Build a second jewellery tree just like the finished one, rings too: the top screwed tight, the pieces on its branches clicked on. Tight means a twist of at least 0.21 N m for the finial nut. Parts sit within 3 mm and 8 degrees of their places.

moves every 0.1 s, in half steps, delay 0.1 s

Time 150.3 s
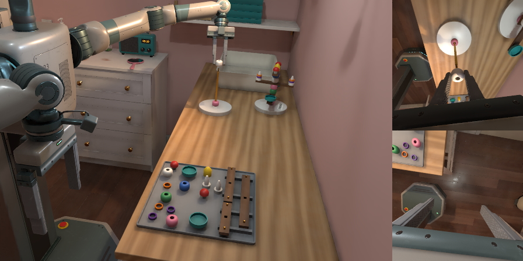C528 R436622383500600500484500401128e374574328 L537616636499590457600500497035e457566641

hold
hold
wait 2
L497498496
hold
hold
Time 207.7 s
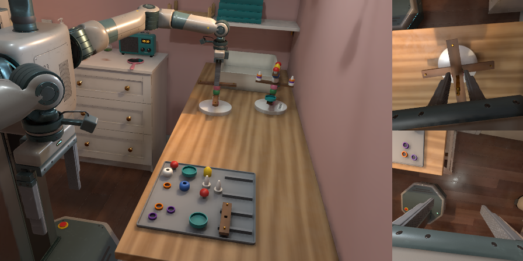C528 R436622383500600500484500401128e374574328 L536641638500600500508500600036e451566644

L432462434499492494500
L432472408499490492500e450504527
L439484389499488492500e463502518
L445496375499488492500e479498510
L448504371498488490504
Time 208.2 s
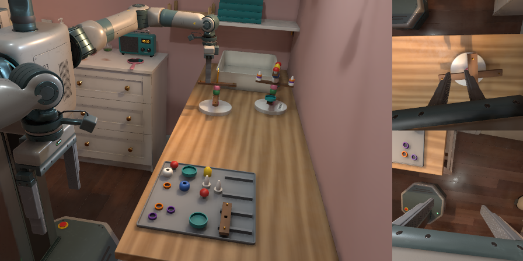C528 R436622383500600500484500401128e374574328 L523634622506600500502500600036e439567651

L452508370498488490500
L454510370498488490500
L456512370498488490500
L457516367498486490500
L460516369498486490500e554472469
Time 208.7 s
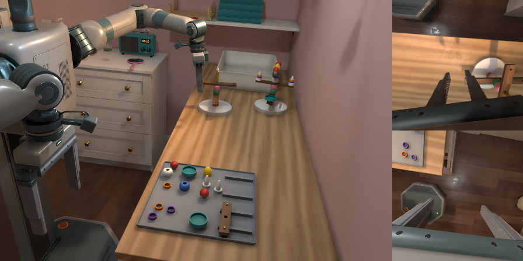C528 R436622383500600500484500401128e374574328 L513636595513599502493499600040e442566650

L462518369498488490500
L462518369498488490500
L462522371500488490500
L464522370500488490500e600466420
L466522370500488490500e608466405
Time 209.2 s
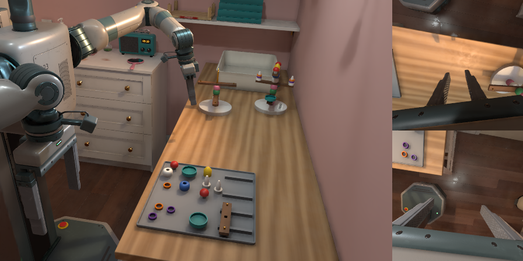C528 R436622383500600500484500401128e374574328 L506640567521598504483499599040e458559639

L466522370500488490500e612468392
L466524370500486490500e615476375
L466524372500486490500e613484361
L468526371500488490500e608492348
L468526371500488490500e600502337
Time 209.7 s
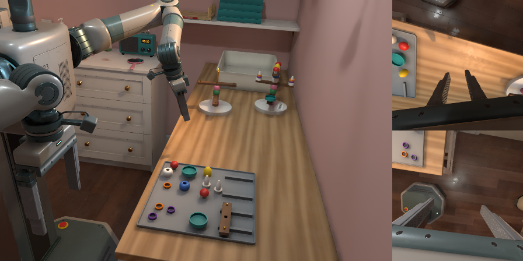C528 R436622382500600500484500401128e374574328 L499645540528596508474500596040e482554612

L469526373502488489500e591506329
L469528373503488491500e577514321
L469528373503488491500e564522317
L471530373502488489500e550528315
L471532375502488489500e537532321
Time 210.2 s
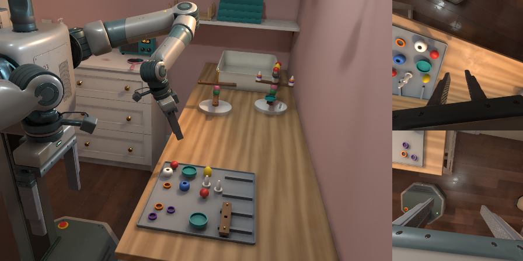C528 R436622382500600500484500401128e374574328 L493651512533593513465499594040e499557573

L472534381502488489500e522536328
L474532397503490491500e510534352
L481528422501492494500
L486520452
L492510477
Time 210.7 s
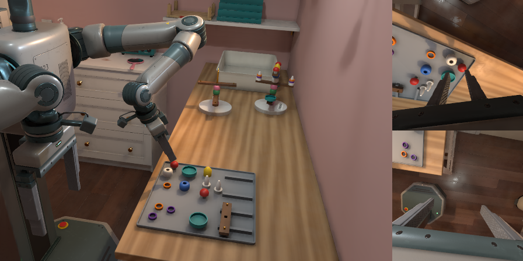C528 R436622382500600500484500401128e374574328 L488658490538591518458499591040e501563544

hold
L498500500
hold
hold
hold
hold
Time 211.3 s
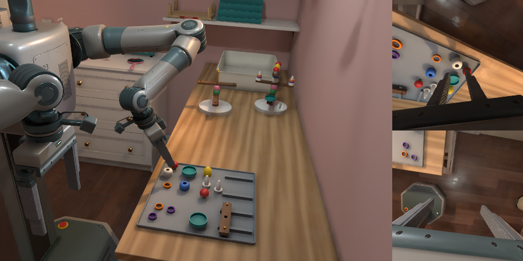C528 R436622382500600500484500401128e374574328 L488659488538591518458500591040e501564543

L501500504
hold
L499500504
L499498504
hold
hold
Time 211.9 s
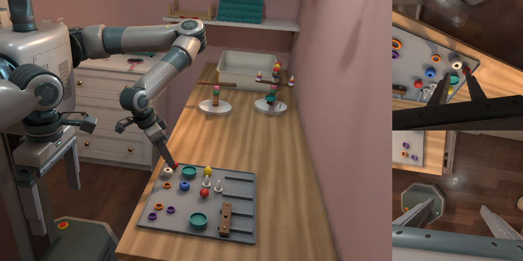C528 R436622382500600500484500401128e374574328 L488659488538591518458500591040e501564544

hold
L498512500500502498500
L500528500500506498500
L498550500
L500562502500506500500
L498560502e502542489
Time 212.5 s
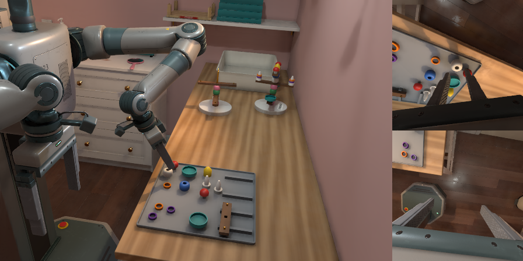C528 R436622382500600500484500401128e374574328 L488665488539590517460500592040e502570543

L498548502
L498526500
hold
hold
L498498502500500500479
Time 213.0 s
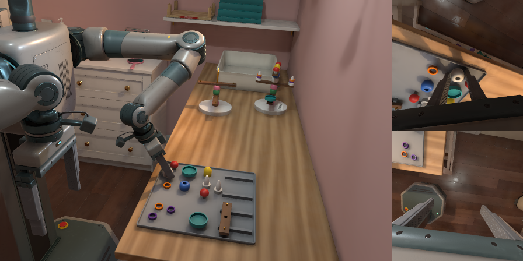C528 R436622382500600500484500401128e374574328 L488672488539590517461500592040e502574541

hold
hold
hold
L498496502
L501478506
L502454512
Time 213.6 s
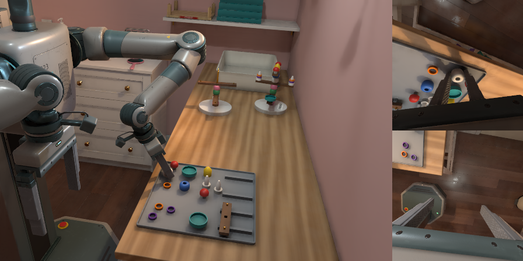C528 R436622382500600500484500401128e374574328 L488672488539591517461500592035e502573542

L510424533500496500500
L515404554500492500500e495424566
L525398579500486500500e492416595
L530402596500484500500e484420612
L534412608500482500500e479430627
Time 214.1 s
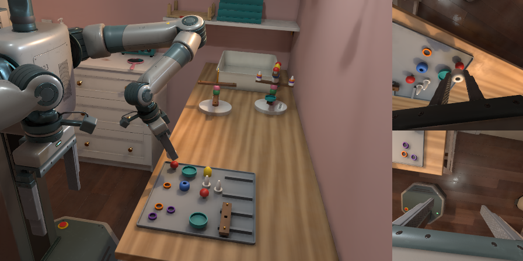C528 R436622382500600500484500401128e374574328 L492654500538591518456500590035e501559557

L536422616500482500500e472442633
L538430619502482500500e464448638
L539434623502480500500e456458637
L540440627502480500500e448468639
L540442627502480500500e442474640
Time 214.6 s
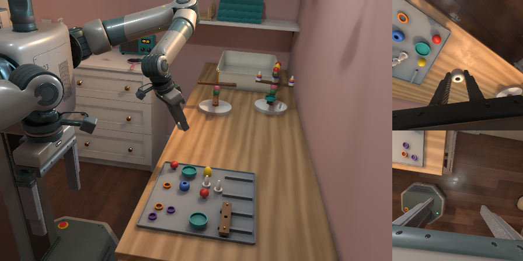C528 R436622382500600500484500401128e374574328 L500639524535591523444500583035e493548587

L540446629502480500500e437482632
L540450631502480500500e432490627
L540452631502478498500e429498619
L540456631500478498500e424504614
L542458631500478498500e424510604
